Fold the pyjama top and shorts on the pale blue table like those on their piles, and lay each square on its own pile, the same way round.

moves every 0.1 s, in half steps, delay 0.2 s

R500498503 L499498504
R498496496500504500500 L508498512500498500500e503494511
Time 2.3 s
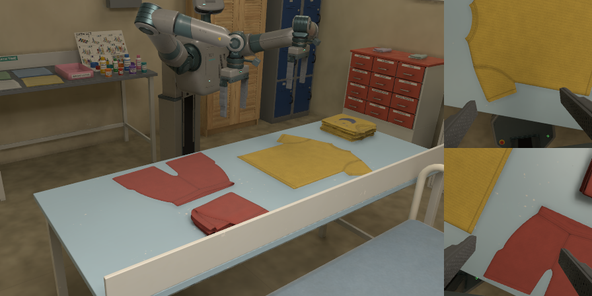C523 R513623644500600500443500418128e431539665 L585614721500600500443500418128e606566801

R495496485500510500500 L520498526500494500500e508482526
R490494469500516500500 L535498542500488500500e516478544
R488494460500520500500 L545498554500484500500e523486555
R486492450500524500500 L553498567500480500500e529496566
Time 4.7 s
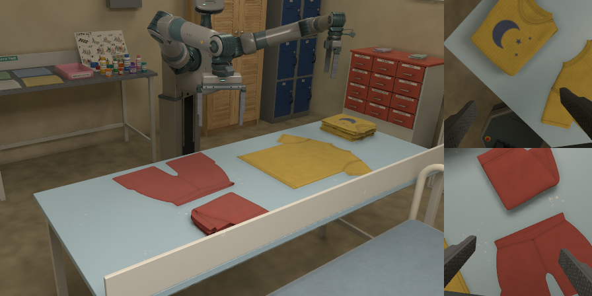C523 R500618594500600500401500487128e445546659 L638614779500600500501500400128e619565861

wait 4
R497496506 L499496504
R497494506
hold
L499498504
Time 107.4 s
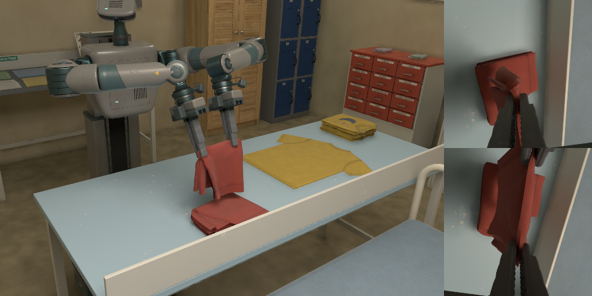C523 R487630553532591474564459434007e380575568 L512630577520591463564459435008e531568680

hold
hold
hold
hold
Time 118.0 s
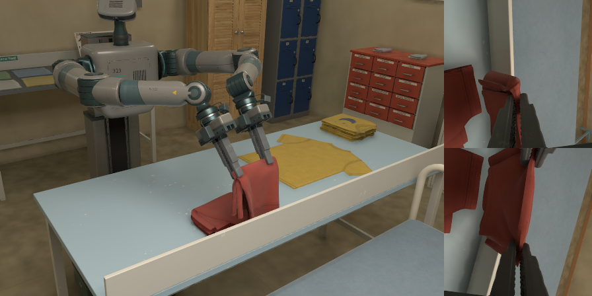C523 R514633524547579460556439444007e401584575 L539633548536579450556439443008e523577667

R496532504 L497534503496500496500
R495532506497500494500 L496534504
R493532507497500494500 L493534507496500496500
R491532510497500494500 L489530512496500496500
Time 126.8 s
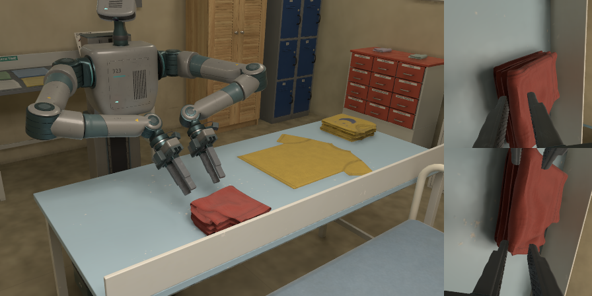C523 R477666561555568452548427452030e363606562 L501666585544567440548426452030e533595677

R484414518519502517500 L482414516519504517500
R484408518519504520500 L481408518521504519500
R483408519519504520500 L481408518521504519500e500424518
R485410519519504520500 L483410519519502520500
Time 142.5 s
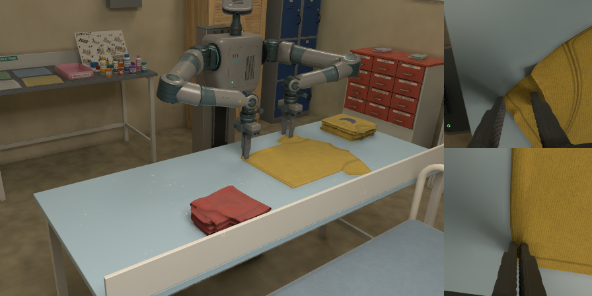C523 R530689684500600500559500420004e450605663 L587688755500600500559500419040e663602787

hold
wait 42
L501502499
L503504497
L503506497
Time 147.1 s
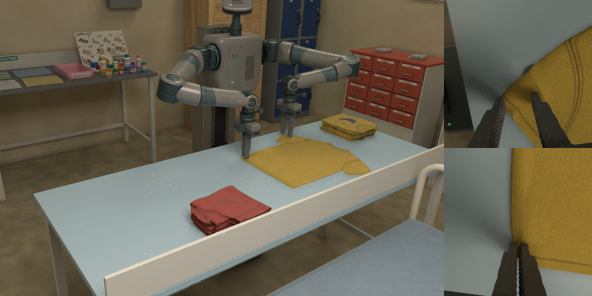C523 R530689684500600500559500420004e450605663 L586687755500600500560500420040e663602786

L501506499
L501506501
L501506501
L500506503
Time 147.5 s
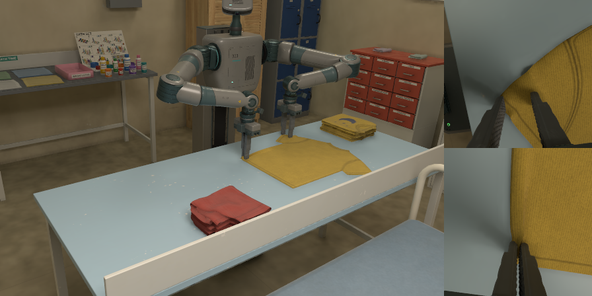C523 R530689684500600500559500420004e450605663 L586688755500600500560500420040e663602786

L499508501
L499508501
L500508500
hold
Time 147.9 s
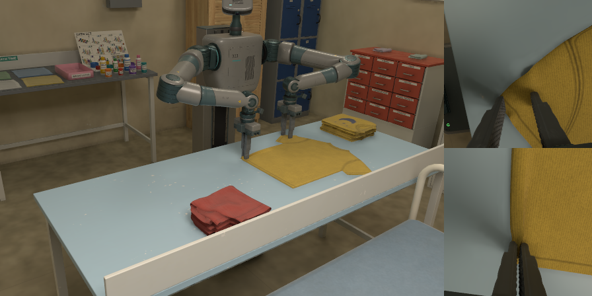C523 R530689684500600500559500420004e450605663 L586689755500600500560500420040e663603786

L500506500
L500504500
L501504499500500500497
L503504497
L503504497499500499496
L504504496
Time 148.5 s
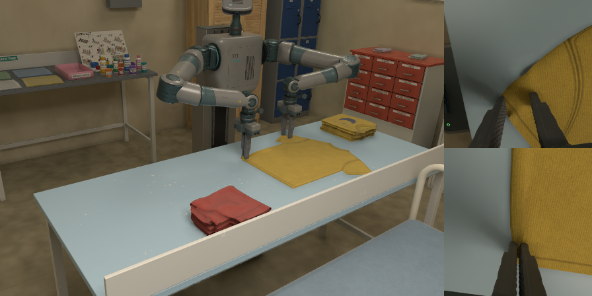C523 R530689684500600500559500420004e450605663 L586689754500600500559500420037e663603786

L506504497499500499497
L506504497
L506504497500500500496
L504504496
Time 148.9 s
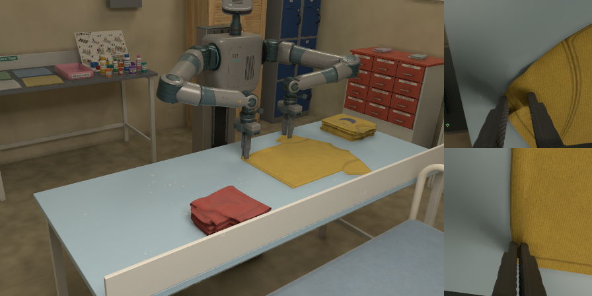C523 R530689684500600500559500420004e450605663 L587689754500600500559500419030e663603786

L504504496500500500497
L504504496
L504504496499500499496
L504504496
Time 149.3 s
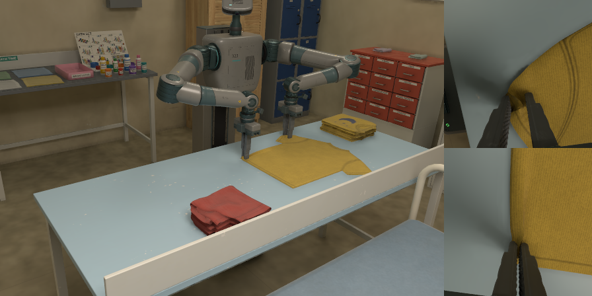C523 R530689684500600500559500420004e450605663 L587689753500600500559500419024e663603787

L504504496500500500497
L504504496
L506504497500500500496
L506504497
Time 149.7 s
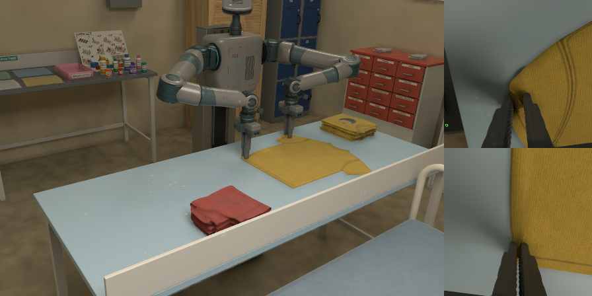C523 R530689684500600500559500420004e450605663 L588689752500600500559500419017e663603787

L506504497499500499497
L504504496
L504504496500498500495
L503504497501498499495
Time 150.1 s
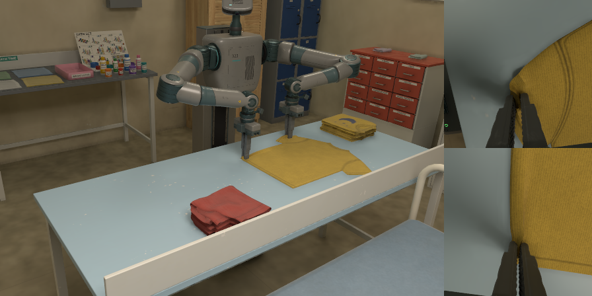C523 R530689684500600500559500420004e450605663 L588689752500600499559500419010e663603787

hold
hold
hold
L501506501500500500490
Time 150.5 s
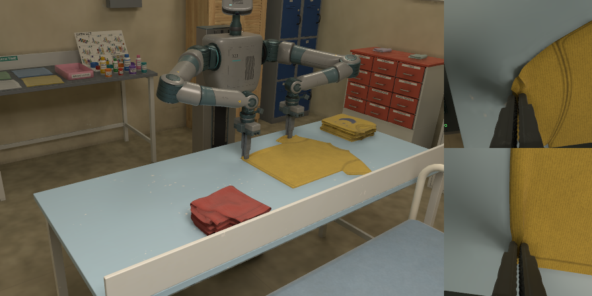C523 R530689684500600500559500420004e450605663 L589689751500600500560500420004e663603787

hold
L501504501
hold
hold
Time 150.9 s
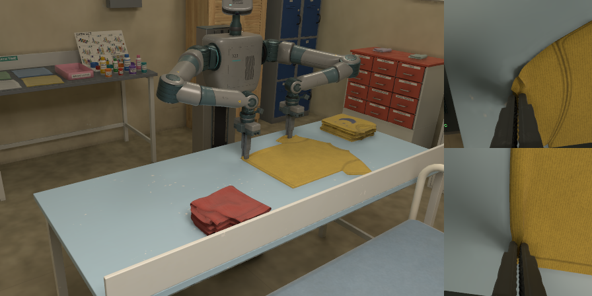C523 R530689684500600500559500420004e450605663 L589689751500600500560500420004e663603787

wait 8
R500502500500502500500 L501500499500502500500
R500500500 L501494499
R500496500501502501500 L503484497
R500492500503502503500 L504472496501502501500
R501486499504502504500 L507458493503500503500
R503482497504500504500 L509450490504500504500
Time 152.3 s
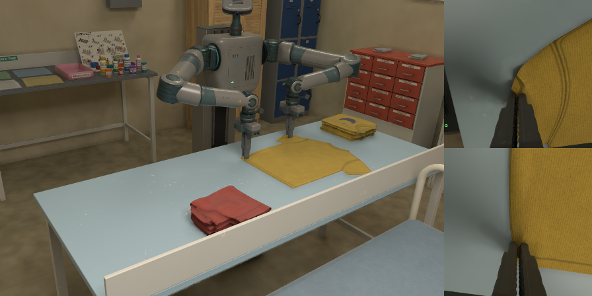C523 R530689684500600500559500419004e450605663 L589688751500600500559500419004e663602787

R504478496507500504500 L513442485506500505500
R505476494509500505500 L516440479507500507500
R507476490510500507500 L521436473509500505500
R509474490509500508500 L525436466510500507500
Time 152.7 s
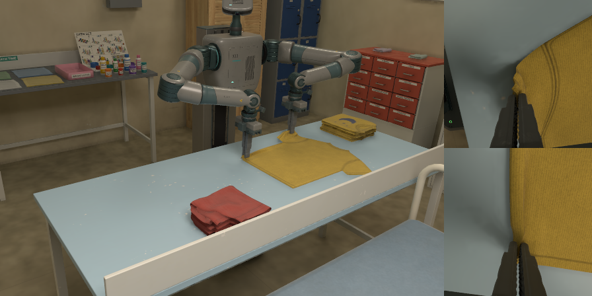C523 R530687683498600503559504419004e450604662 L590681749498600502559503419004e664597788

R511476488510500509500 L529438462510500507500e502458504
R512476487512500511500 L533442457510500509500e497466500
R512478484513500509500 L537446453510500509500e496472496
R512480484515500511500 L541452448510500509500e494482492
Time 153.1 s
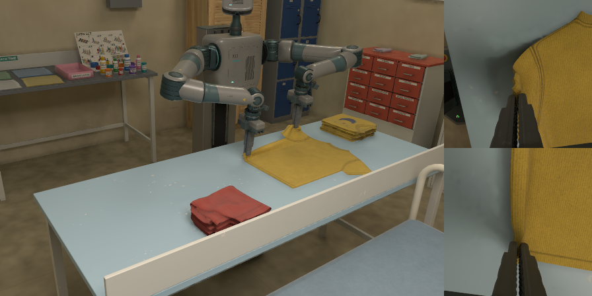C523 R532683681493599509558511419004e453602662 L594671743495600508559510420004e664591789

R515484484515500511500 L542460444512500508500e491488483
R516486482513500512500 L544468443512500508500e489494479
R516488479513500512500 L545476441513500509500e487500475
R516490479515500511500 L546484440512500511500
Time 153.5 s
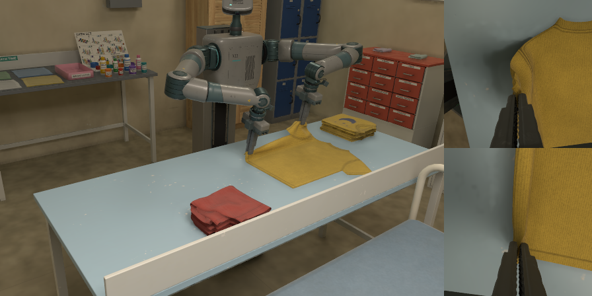C523 R534680678488598517557521421004e457601661 L601664735490598514558518421004e664587788

R515494481516500512500 L546492440512500511500
R516498482516500512500 L546500440513500509500
R516500482516500512500 L546508440513502509500
R516502482516500512500 L545516441513502509500
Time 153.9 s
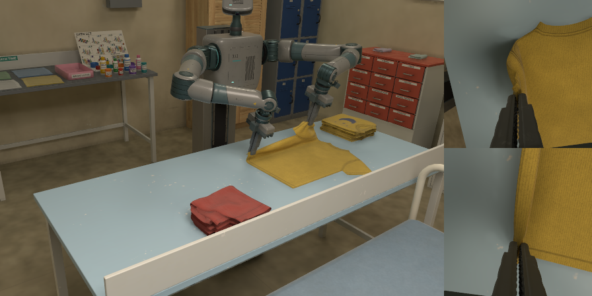C523 R536679675482595525556531423004e463601661 L608662725484596521557527422004e662587784

R515504481516500512500 L544526443515500511500
R513506482515500513500 L543532447515500511500
R513510482516500515500 L540540450515500511500
R513512485518500513500 L537544453515500511500
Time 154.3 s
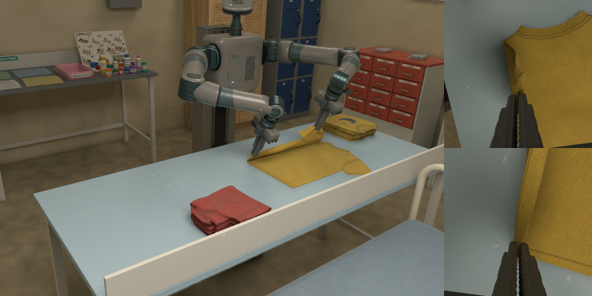C523 R539680672476591534553541426004e471603660 L615664715479593529555536424004e657591777

R511514488518500513500 L532548459513500509500
R509514490516500512500 L528550463513500509500
R508514491515500511500 L524552470512500508500
R507512493513500512500e559518510 L519552476512500508500
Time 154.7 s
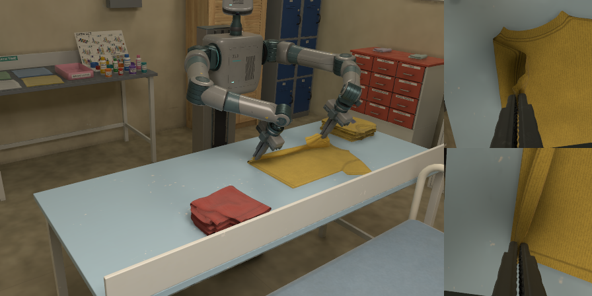C523 R541682669470585542550552431004e479606661 L620671707473589537552545428004e650597768

R506512497513500512500e554518511 L516550482512500508500
R504512498512500511500e552518511 L512546487512500508500
R503510500512500508500 L509540490510500507500
R501510499510500507500 L505536494509500505500
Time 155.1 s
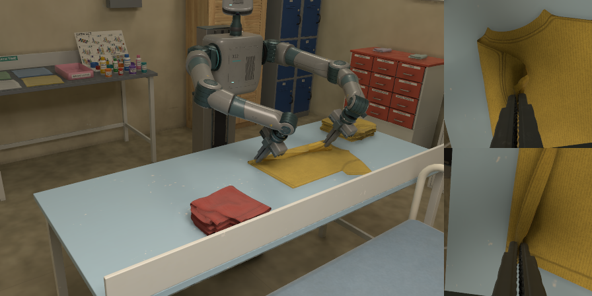C523 R542684667465580549546560435004e487608662 L623679703469585543550553431004e642605760

R500508500507498507500 L503528497
R500506500506500505500e533506508 L501522501504502504500
Re524500506 L501514501
hold
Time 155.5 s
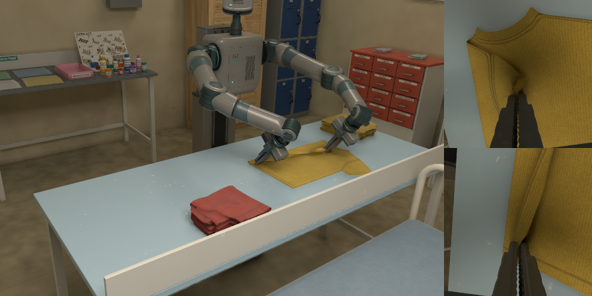C523 R542686667462575553544566439004e492611663 L625685701466582547549557434004e633610753

hold
hold
L499498507
hold
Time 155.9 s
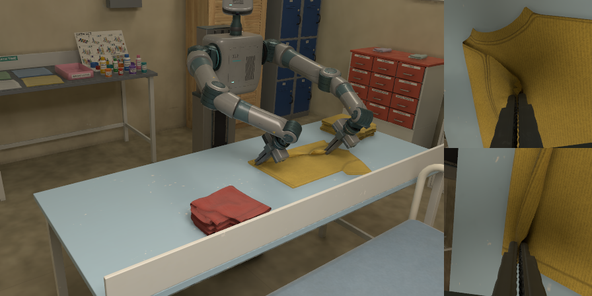C523 R542687667461574554543567440004e494610664 L625687701466581547547558434004e630612751

hold
R497494506500498500512 L495494509500498500512
R493488510500498500524 L491488513500498500526
R491484513497498497500 L490484518
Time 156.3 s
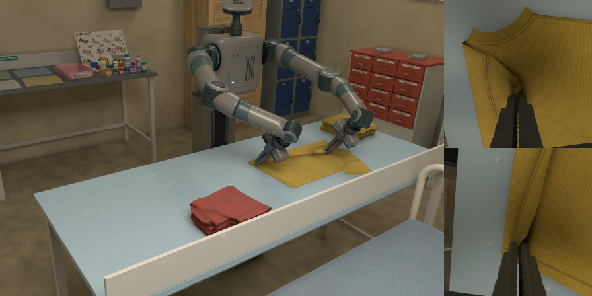C523 R542687667461574554543567440004e494610664 L625687701466581547547559434004e630612751

R491492513491500495506 L491492519500500500513
R492492512482500487500 L491488516493500493500
R493496510472500480500 L490496518482500487504
R495496509465500474500 L491496516471500479500
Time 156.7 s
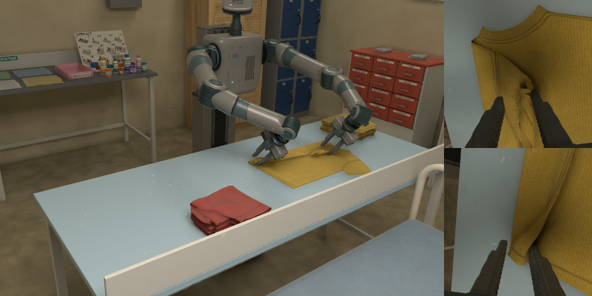C523 R541685668462576552545565438034e491609663 L624684703466581547548558434042e633611753

R496498507460500469500e417462487 L492498515462500474500
R497500506459500468500e417468490 L493500510459498471500e572456573
R499502504459500468500 L495502506459498471500
R500504503460500467500 L497504503460498472500
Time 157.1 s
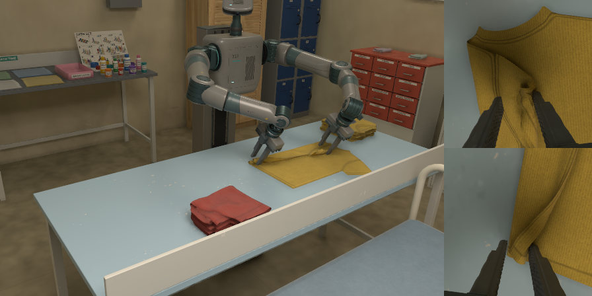C523 R540685669472589536552546428034e479604661 L623684705476591535553542427047e646606763

R501506501462500468500 L499506501462500474500
R503504503464500471500 L499504501466500478500
R502502504470500476500 L499502501472500483500
R502500504479500484500 L497502503482500490500
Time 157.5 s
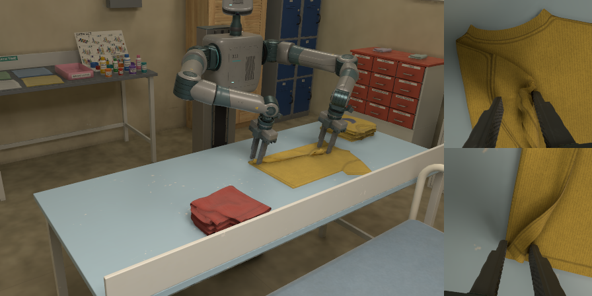C523 R540686669488598515558520421034e466601660 L622686705491599514559517421047e655600773

hold
hold
hold
hold
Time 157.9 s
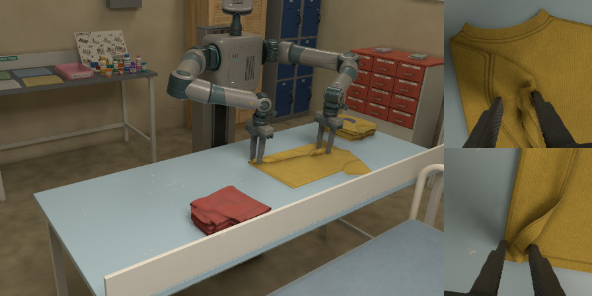C523 R540686670496600504559505419034e460600661 L622686705497600504559506420047e658598778

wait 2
R500498500496500496500 L503500500496500496500
R501498499493500493500 L505504494491502492500
R504496496493500493500 L509504490
R505494494 L511502485
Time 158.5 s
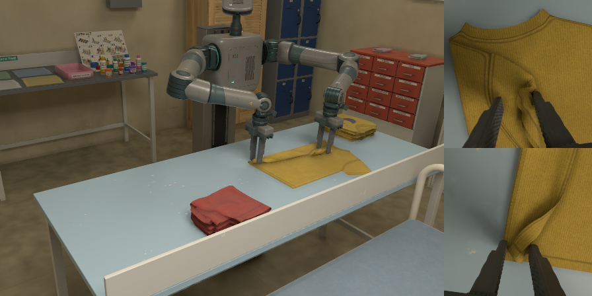C523 R540686669497600504559505419034e460600661 L622686705497600504559505419047e658598778

R508494491497500497500 L513498482
R511494488 L516496482
R512492487 L516492482
R513492485 L516490482
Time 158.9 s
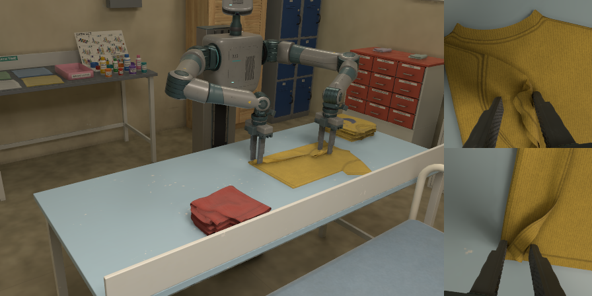C523 R541686668500600501559501419034e458600661 L624687703500600501558501419047e658598778

R513492485e515492498 L515488481
R515494484 L516488479
R515496481 L517490478
R515498481 L517492478
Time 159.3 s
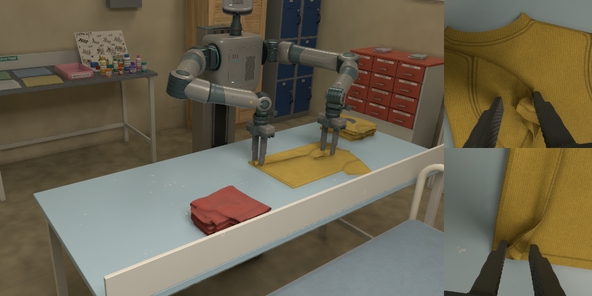C523 R543685666500600500559500419034e460600661 L626686700500600501558501419047e657598776

R515500481 L519496476
R515502481 L517498478
R515504484 L520502478
R515506484 L519504479
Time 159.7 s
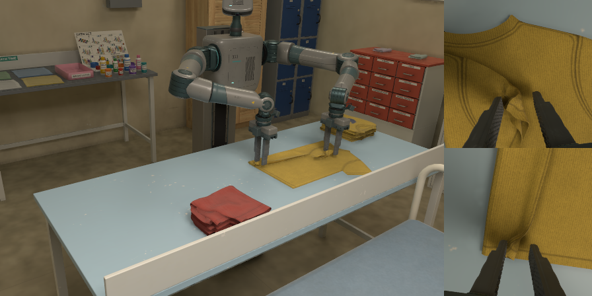C523 R545685662500600500559500419034e462599661 L629685696500600501558501419047e656598774

R513506485 L517508481
R511506485 L515508481
R509504487 L515508481
R509504490 L513506482
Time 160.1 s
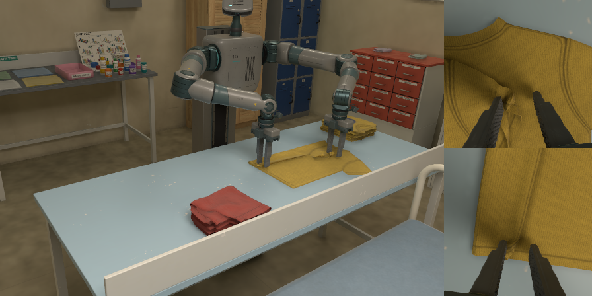C523 R548686660500600500559500419034e464600660 L632685692500600501558501419047e654599772

R509502490 L513504485
R510502492 L512502487
R508500494 L509500490
R505500494 L508500491
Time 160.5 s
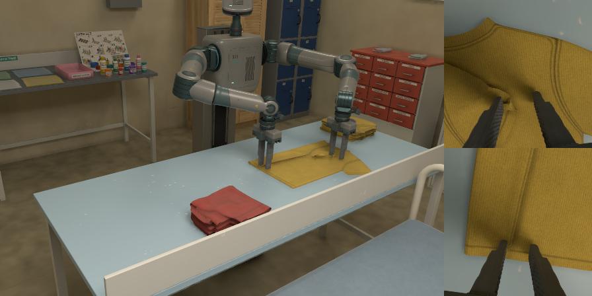C523 R549687657500600500559500419034e466600660 L634687689500600501559501419047e652600770

hold
R501498499
hold
hold
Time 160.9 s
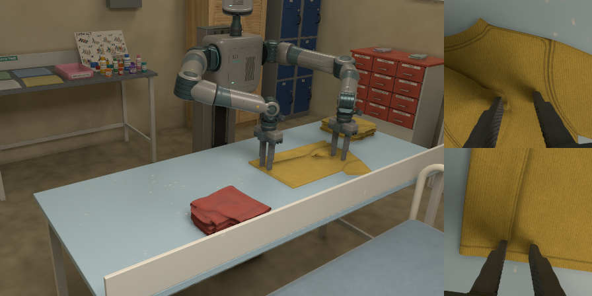C523 R550687656500600500559500419034e467601660 L635687687500600501558501419047e651601769

hold
R500486503 L500486503
R500474503 L500474503
R500462503 L500462503e500476503
R500458503 L500458503
R503456503500496500500 L502456504499494499500
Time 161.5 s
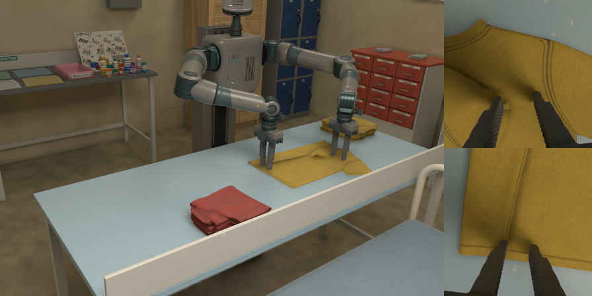C523 R550686656500600500559500419034e467600660 L635686687500600501558500419047e651600769

R507456501500490500500 L505456507499488499500
R518452498500486500500 L512454511500484500500
R529450494500482500500 L518450516499482501497
R542448495500482500500 L525450523499482501500
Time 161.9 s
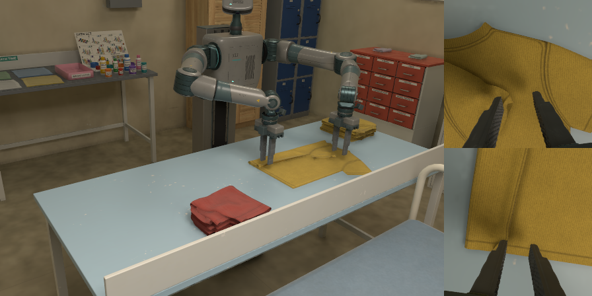C523 R550680656500600500560500420034e467596660 L636680687500600500560500420047e652596770

R554448494500482500500 L531450528500482500500
R565446491499482501500 L540448533500482500500
R574446489499482501500 L544448537500482500500
R586446486500482500500 L552446544500482500500
